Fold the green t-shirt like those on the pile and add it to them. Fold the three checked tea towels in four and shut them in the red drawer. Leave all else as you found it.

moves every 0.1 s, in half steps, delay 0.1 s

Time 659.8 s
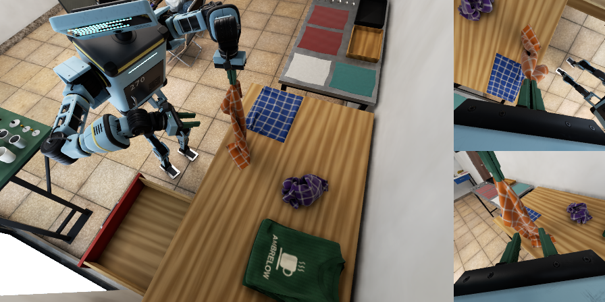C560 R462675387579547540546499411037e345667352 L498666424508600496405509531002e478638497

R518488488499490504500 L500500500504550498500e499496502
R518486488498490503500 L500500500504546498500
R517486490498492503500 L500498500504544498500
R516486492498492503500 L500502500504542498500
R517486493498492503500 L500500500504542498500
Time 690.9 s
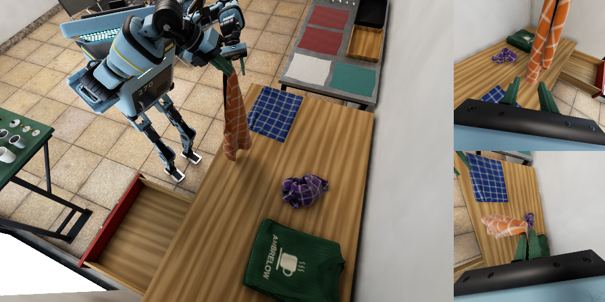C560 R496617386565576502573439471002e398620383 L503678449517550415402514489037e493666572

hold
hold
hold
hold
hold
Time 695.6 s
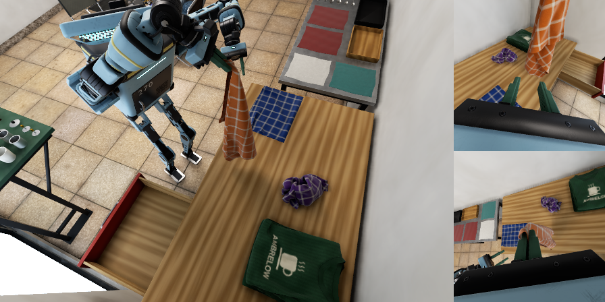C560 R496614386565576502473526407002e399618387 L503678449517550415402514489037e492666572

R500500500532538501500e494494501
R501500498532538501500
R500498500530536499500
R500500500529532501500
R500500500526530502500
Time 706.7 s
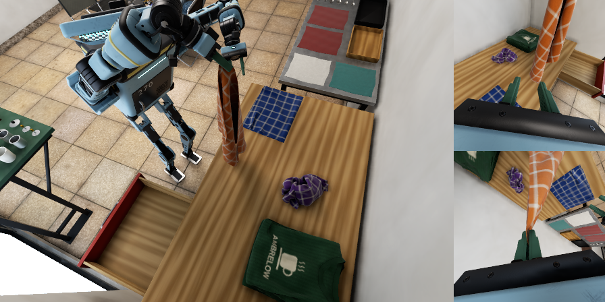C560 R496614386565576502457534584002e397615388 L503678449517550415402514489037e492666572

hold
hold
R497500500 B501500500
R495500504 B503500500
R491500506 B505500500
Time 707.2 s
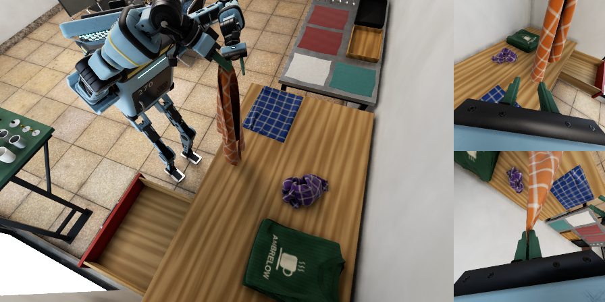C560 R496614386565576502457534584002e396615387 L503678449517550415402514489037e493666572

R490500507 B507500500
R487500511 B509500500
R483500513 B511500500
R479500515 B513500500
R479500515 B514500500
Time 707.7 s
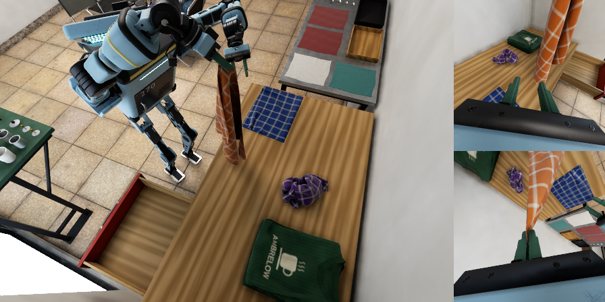C560 R496614386565576502457534584002e396614381 L507678446517550415402514489037e496666569

R478500516 B514500500
R476500517 B514501500
R473500520 B515501500
R476500520e475488494 B515500500
R478500516 B515500501
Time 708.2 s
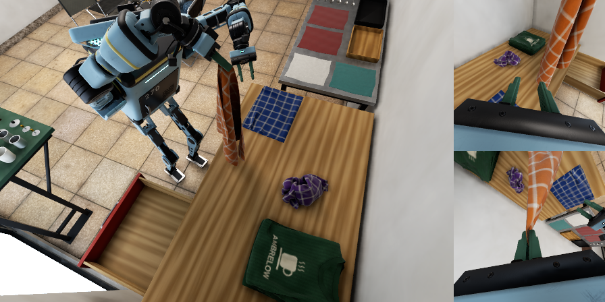C560 R496614387565576502457534584002e395612373 L513678442517550415402514489037e502666564

R477500515 B515500500
R479500515 B513500500
R481498513 B512500500
R482500514 B510500500
R485500511 B508500500
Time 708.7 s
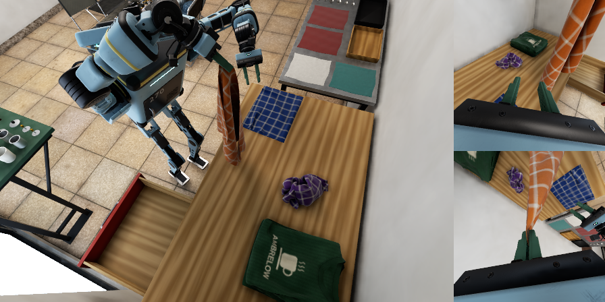C560 R497614386565576502457534584002e396610367 L519678437517550415402514489037e508666560

R490500507 B506500500
R494498505 B505500500
R495498504 L499500502
hold
hold
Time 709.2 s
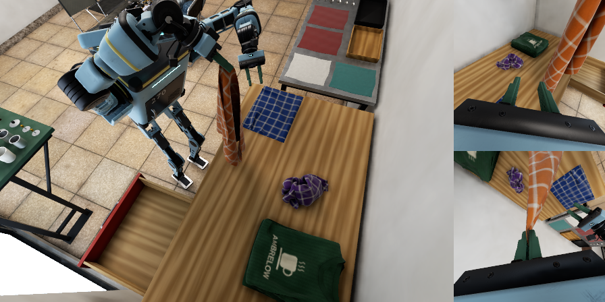C560 R497614386565576502457534584002e397609364 L522679435517550415402514489037e511666558

hold
hold
hold
hold
hold
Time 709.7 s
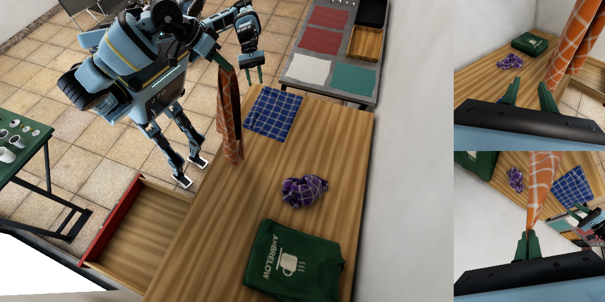C560 R496614386565576502457534584002e396609364 L521679436517550415402514489037e511666558

R497500500498496503500 L497500500
R496500499495490504500 L496500499500502500500
R495500496494488505500 L494502498
R495500494493486507500 L494502498500502500500
R495502496491484509500 L491502499498504499500
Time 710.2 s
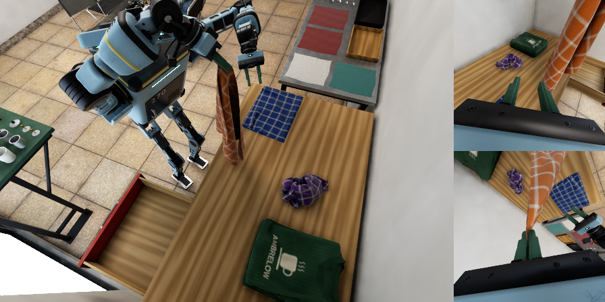C560 R495614386562578504450536579002e397610364 L520679435516550415402514490037e511666558

R494502498490484510500 L491502499
R491500499490482510500 L491502499499504502500
R492500497490480510500e522510504 L490502497
R492500494489480512500e523510506 L490502497500504500500
R492502494487478511500 L490504497
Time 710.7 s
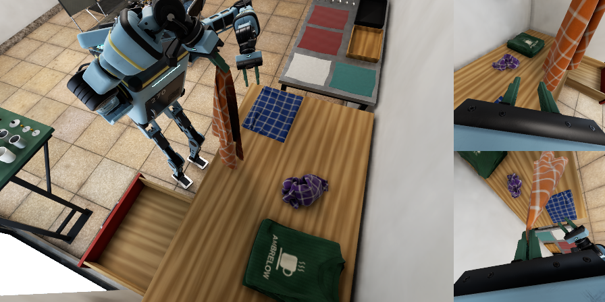C560 R493614385554584506434537565002e402611365 L518679435513549414401514493037e511666558

R491500496487478511500 L490502497498504499500
R491500496488478513500 L488502499497504500500
R491500496486478512500 L488502499499504502500
R491500496487478511500 L491502499500504500500
R491500496487478511500 L490502497498504499500
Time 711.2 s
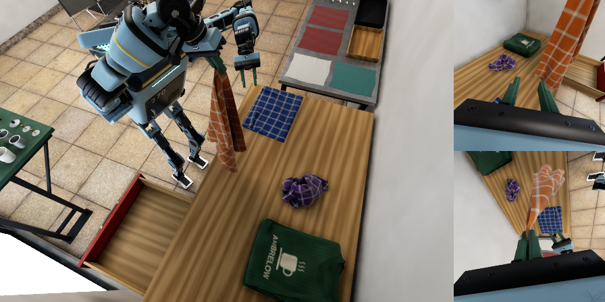C560 R491614383543590506418536545002e407611369 L515680434510548413401514497037e511667558

R492500494489480512500 L490502497498504499500
R492500494489480512500 L490502497500504500500
R492500494487480511500 L490502497500504500500
R492500494489482509500 L491502499
R491500496491482509500 L491502499499504502500
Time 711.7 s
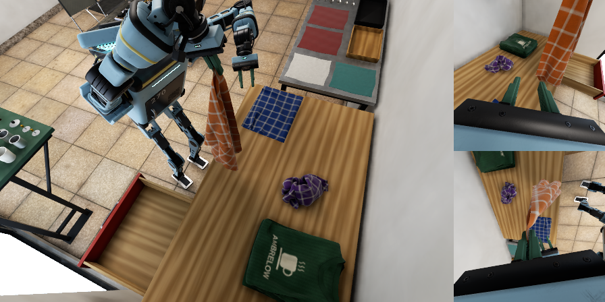C560 R489615382532595503408531524002e411611374 L512680434507547412401514500037e511667558

R492500497491484509500 L491502499
R494500495491486509500e506494522 L493502500498502499500
R495500496493488507500 L493502500498502499500
R495498496494488505500 L496502499500502500500
L498500499
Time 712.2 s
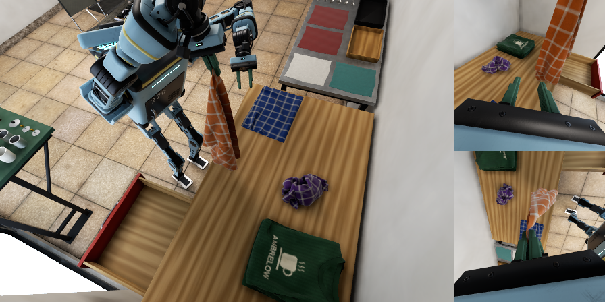C560 R487615381525597500404525508002e413610379 L510681433505546412401514502037e511667558

R498500499499498502500
hold
hold
hold
hold
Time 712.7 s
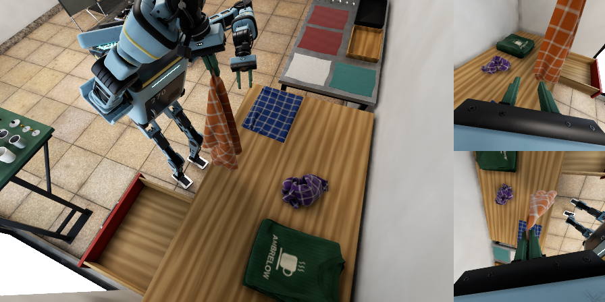C560 R486614381524597500403524506002e414610380 L510681433504547412401514503037e511667558

hold
hold
hold
hold
hold
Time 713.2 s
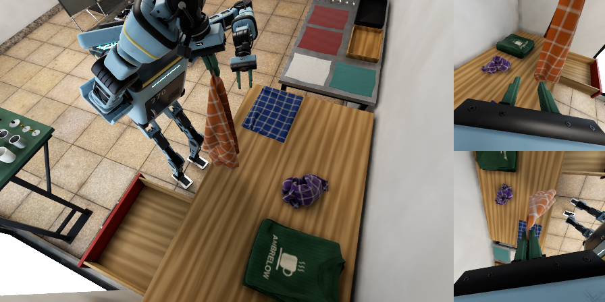C560 R486614381524597500403524506002e414610380 L510681433504547412401514503037e511667558

hold
hold
hold
hold
hold
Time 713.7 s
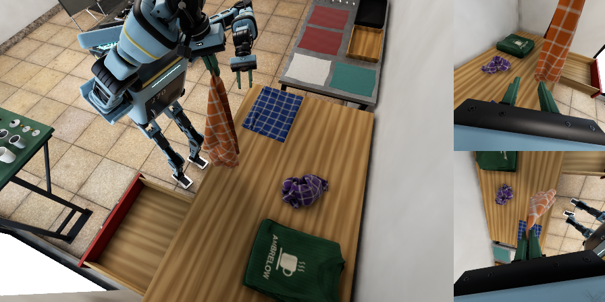C560 R486614381524597500403524506002e414610380 L510681433504547412401514503037e511667558

hold
hold
hold
hold
hold
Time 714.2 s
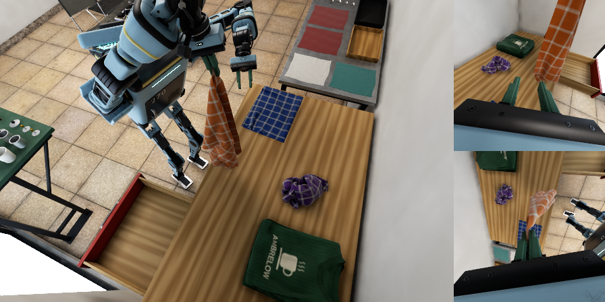C560 R486614381524597500403524506002e414610380 L510681433504547412401514503037e511667558

hold
hold
hold
hold
hold
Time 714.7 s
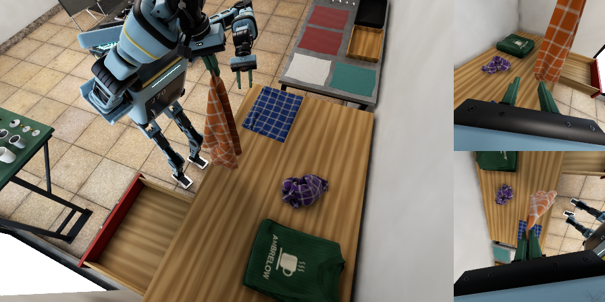C560 R486614381524597500403524506002e414610380 L510681433504547412401514503037e511667558

hold
hold
hold
hold
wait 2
R500500500497490500500
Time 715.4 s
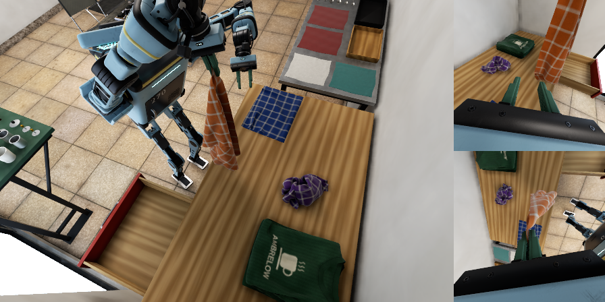C560 R486614381524597500403524506002e414610380 L510681433504547412401514503037e511667558

R500500500494480501500
R500500500493474500500
R500500500493472500500
R500500500493468500500
R500500500492466501500
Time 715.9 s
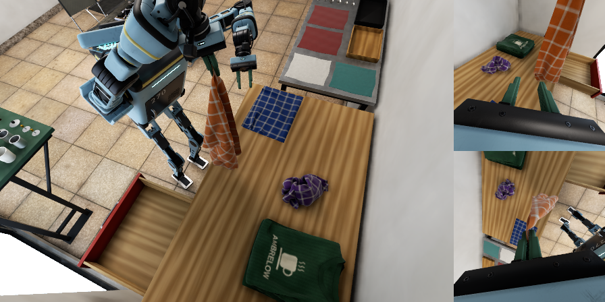C560 R486615381524597499404524484002e414611380 L510681433504547412401514503037e511667558

R500500500492464501500
R502500501490462500500
R500500500490460500500
R500500500490460500500
R500500500490460500500
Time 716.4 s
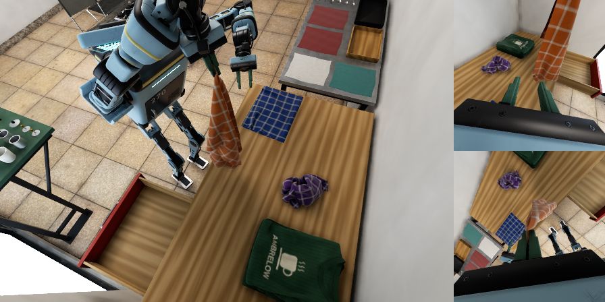C560 R487615381524597499416521449002e415611379 L510681433504547412401514503037e511667558

R500500500490460500500
R500500500490458500500e498496503
R500500500490458500500
R500498500490462500500
R500498500492462501500
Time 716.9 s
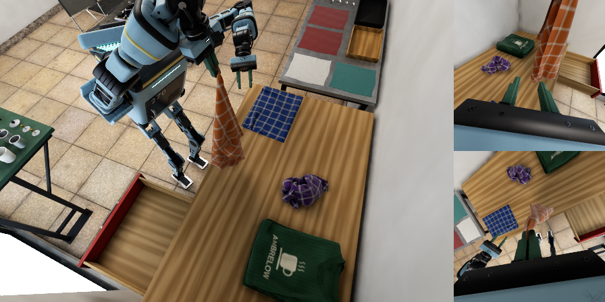C560 R487615381525597499443514419002e414611379 L510681433504547412401514503037e511667558

R500500500492464501500
R500502500490464500500
R500500500492468501500
R500500500492470501500
R500500500493474500500
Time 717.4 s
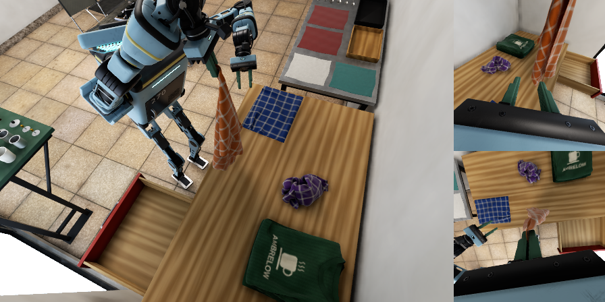C560 R487615381524597500472506404002e415612380 L510681433504547412401514503037e511667558

R500500500496478499500
R500500500497486500500
hold
R500498500
hold
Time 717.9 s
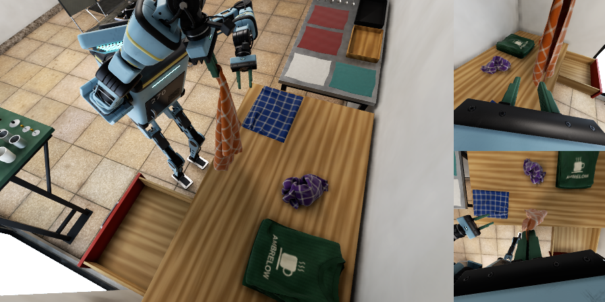C560 R487615381524597499486503401002e416612379 L510681433504547412401514503037e511667558

hold
hold
hold
hold
hold
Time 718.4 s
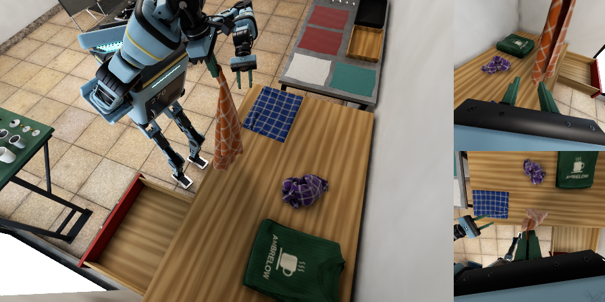C560 R487615380524597499486503401002e416612380 L510681433504547412401514503037e511667558

hold
hold
hold
hold
hold
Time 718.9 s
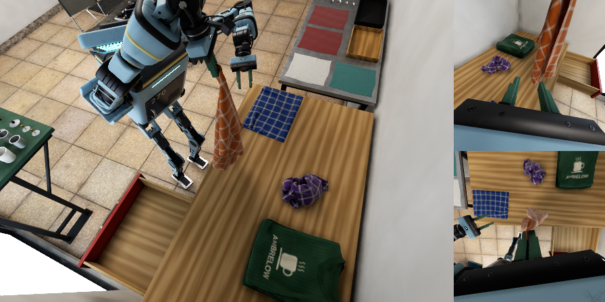C560 R487615380524597499486503401002e416612380 L510681433504547412401514503037e511667558

hold
R500500500498490499500 L500500497499502502500
R500500500496480499500 L497498493498504503500
R500500500494476501500 L497498490499504504500
R499500502492472501500 L498498489499504504500
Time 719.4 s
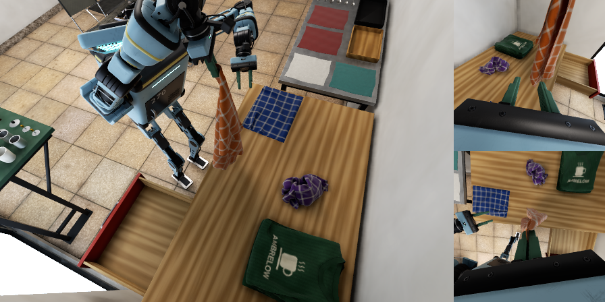C560 R486615380524597500495501400002e416612379 L509681432502546411401512504037e511668557

R500500500492468501500 L498498489498504503500
R500500500493466500500 L498498489498506503500
R500500500493464500500e494496498 L499496487499506504500
R500500500490462500500 L498496486498506506500
R500500500490462500500 L498496486496506505500
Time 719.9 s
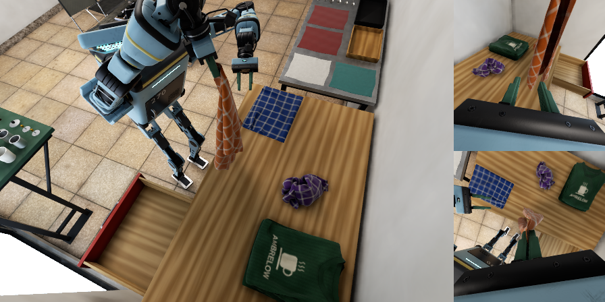C560 R486615380524597500527493404002e416612379 L509680429496545411401508509037e513668554

R500500500490462500500 L498498486499506504500
R500498500490462500500 L498498486499506504500
R500500500490464500500 L498496486496506505500
R500500500492464501500 L498496486496506505500
R500500500492466501500e496496502 L498496489499506504500
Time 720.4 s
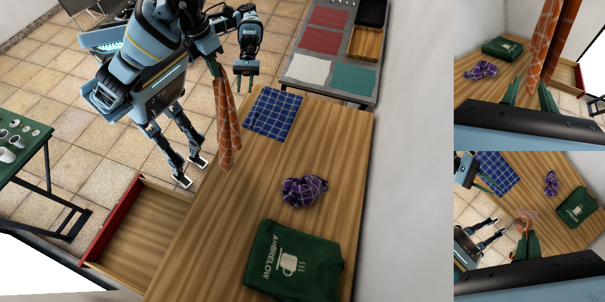C560 R486615380524597499559485421002e416613379 L508679425488542410401504515037e515668551

R502500501493468500500 L498498489499506504500
R500498500493470500500 L498498489498506503500
R500500500494474501500 L499498492498504503500
R500500500494478501500 L499498494499502504500
L500500497500502503500
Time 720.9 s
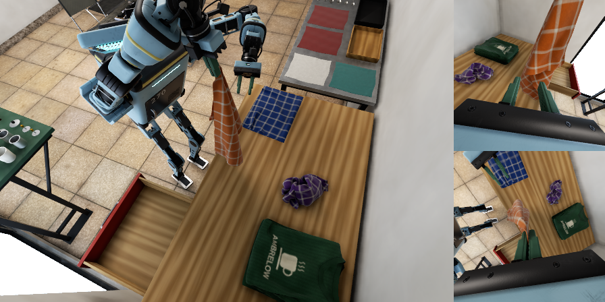C560 R487615380524597500579480442002e416612379 L508678422482541410402500519037e517669548

R500500500498496499500 L500500497
hold
hold
hold
hold
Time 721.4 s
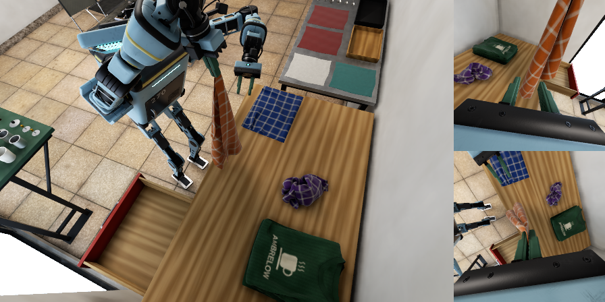C560 R487615380524597499581479445002e416612379 L508678422482541411402500520037e517669547

L499500502
hold
hold
hold
hold
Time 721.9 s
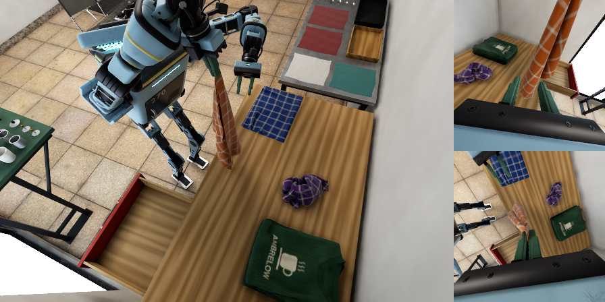C560 R487615380524597499581479445002e416612379 L508678422482541411402500520037e517669547

hold
hold
hold
hold
hold
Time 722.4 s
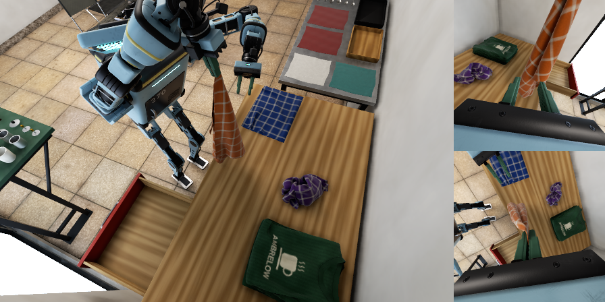C560 R487615380524597499581479445002e416612379 L508678422482541411402500520037e517669547

hold
hold
hold
hold
hold
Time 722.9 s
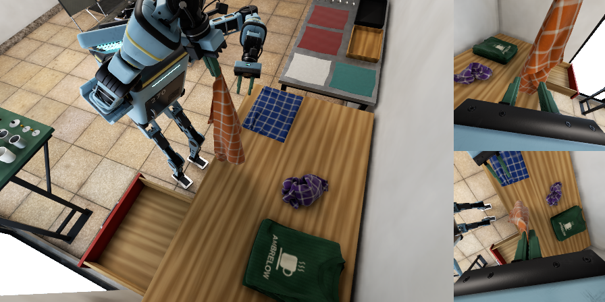C560 R487615380524597499581479445002e416612379 L508678422482541411402500520037e517669547

hold
hold
hold
hold
hold
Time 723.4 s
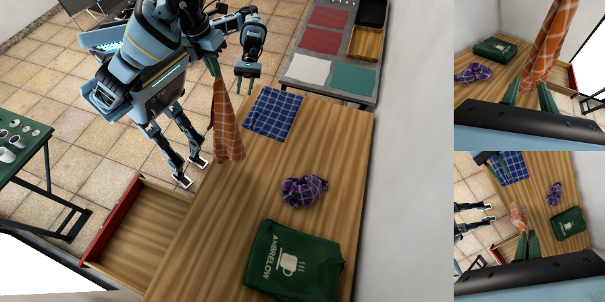C560 R487615380524597499581479445002e416612379 L508678422482541411402500520037e517669547

hold
hold
hold
hold
hold
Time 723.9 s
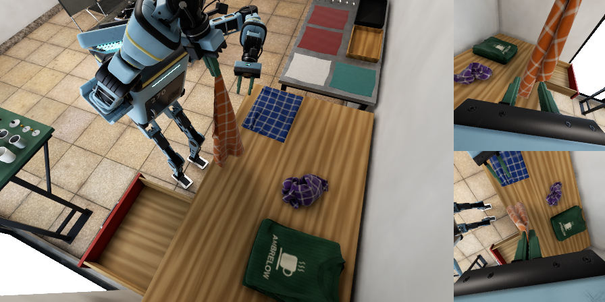C560 R487615380524597499581479445002e416612379 L508678422482541411402500520037e517669547

hold
hold
hold
hold
hold
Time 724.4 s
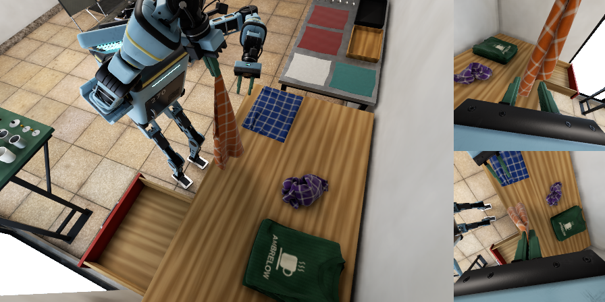C560 R487615380524597499581479445002e416612379 L508678422482541411402500520037e517669547

hold
hold
hold
hold
hold
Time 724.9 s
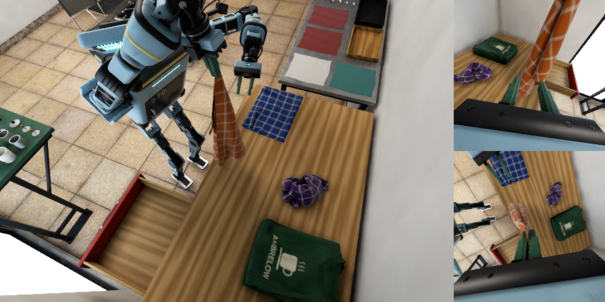C560 R487615380524597499581479445002e416612379 L508678422482541411402500520037e517669547

hold
hold
hold
hold
hold
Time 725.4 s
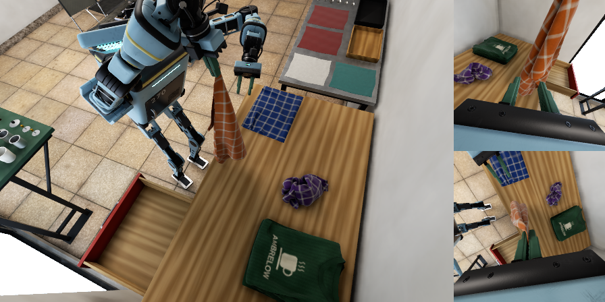C560 R487615380524597499581479445002e416612379 L508678422482541411402500520037e517669547

hold
hold
hold
hold
hold
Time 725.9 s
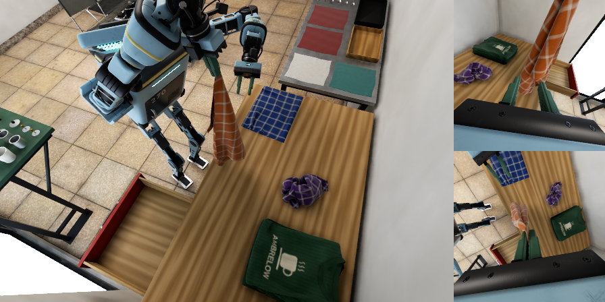C560 R487615380524597499581479445002e416612379 L508678422482541411402500520037e517669547

hold
hold
hold
hold
hold
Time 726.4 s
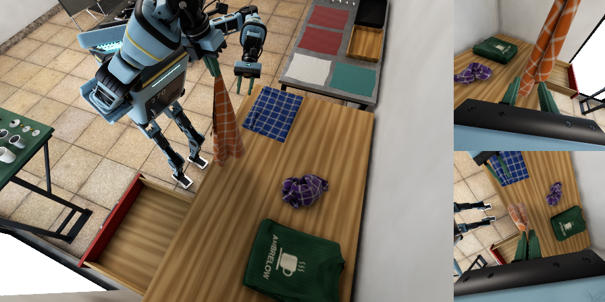C560 R487615380524597499581479445002e416612379 L508678422482541411402500520037e517669547

R500500500503508500500 L502498497500502500500
R500500500504514501500 L505498494500506500500
R500500500504518501500 L507500490498508499500
R500500500504520501500 L510500490498508499500
R500500500506522499500 L510500490500508500500e507498480
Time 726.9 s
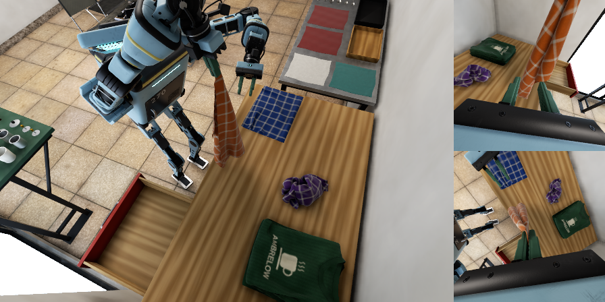C560 R487615380524597499574481435002e416612379 L509678420478540411403500524037e518670545

R500500500506526499500 L511498488500510500500
R498500499507528500500 L511498485500510500500
R500500500507528500500 L511500485500510500500
R500500500507528500500 L513500485500510500500
R500500500508530499500e493494503 L513500485500512500500
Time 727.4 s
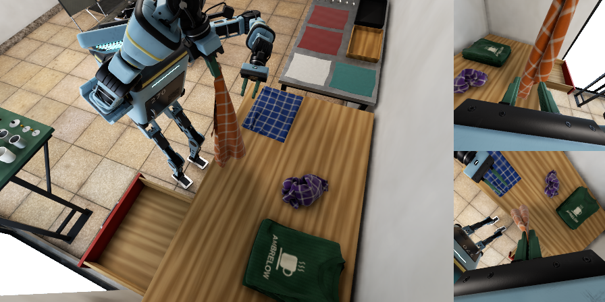C560 R487615380524597499555486418002e416612379 L512678417469541414406500533037e520671540

R500500500508530499500 L513498485500512500500
R499498502508532499500 L513498485500512500500
R499498502507532500500 L513498485500512500500
R500500500507532500500 L513500485500514500500
R500500500507532500500 L513500482500514500500e507498466
